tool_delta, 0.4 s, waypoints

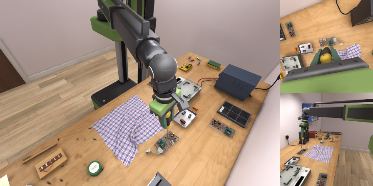R 119 451 301, 21 98 1, -69 15 -71, 33. Camera 646, 2 70 71, 100 -3 0

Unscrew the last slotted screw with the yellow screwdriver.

R536460517483484504490
